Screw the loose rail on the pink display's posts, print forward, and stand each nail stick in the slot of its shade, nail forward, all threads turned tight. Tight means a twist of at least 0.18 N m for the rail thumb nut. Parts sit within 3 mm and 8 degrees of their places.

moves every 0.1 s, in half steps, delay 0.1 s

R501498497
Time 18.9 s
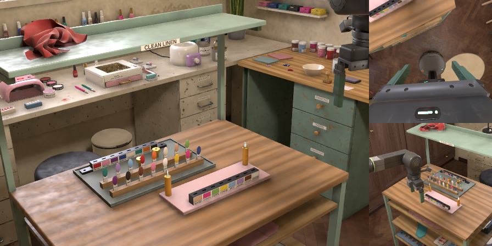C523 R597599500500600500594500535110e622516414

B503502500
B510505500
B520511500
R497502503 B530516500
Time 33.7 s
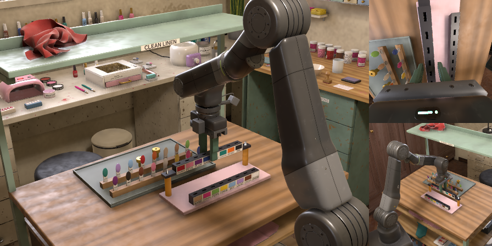C523 R514659552500600500559500419036e545549482

hold
R502490499
R502478499
R500474500
R496476499500496500500
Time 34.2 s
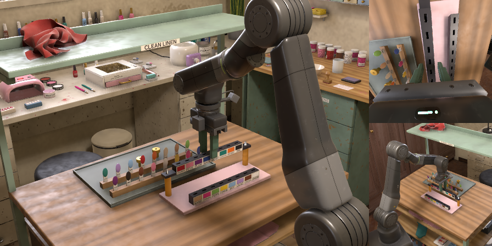C523 R514657552500600500559500419036e546548481

R483480506500490500500
R470486512500484500500
R458496518500474500500
R446500522501468502500
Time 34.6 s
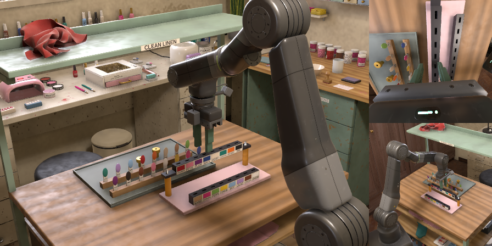C523 R509653554500600500566500425036e545549481

R439502527501466502500
R439502527500464500500
R439500527502464499500
R439498527503464501500
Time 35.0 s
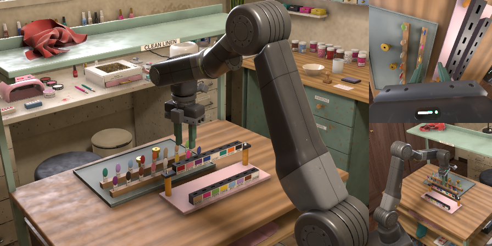C523 R495654560500600500584500446036e537553487

R439498525500464500500
R439500525500464500500
R439504527500464500500
R439506527501464502500
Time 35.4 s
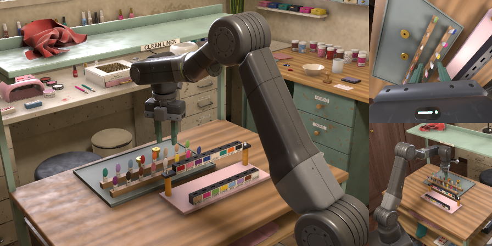C523 R480654567501600500597499474036e526562494

R439512527501464502500
R441518526500466500500
R445528525500468500500
R452536520501472502500
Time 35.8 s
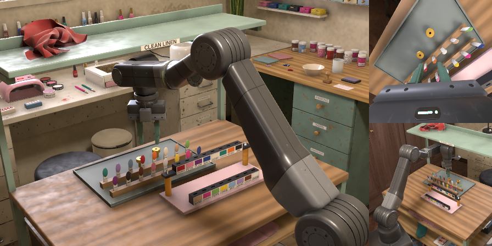C523 R468658572500600500600499497036e519569499

R467540515501480502500
R482542508501488502500
R492532503
R500518500500498500500
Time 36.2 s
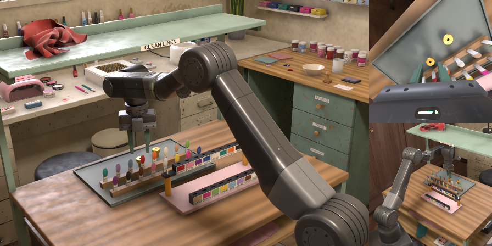C523 R461667575500600500599500510036e513578503

R502506499
R502502499
hold
hold
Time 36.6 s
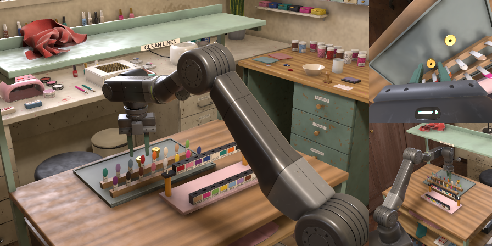C523 R461669575500600500599500511036e512579504

R504498499
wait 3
R504508499
R504520501
R504522501
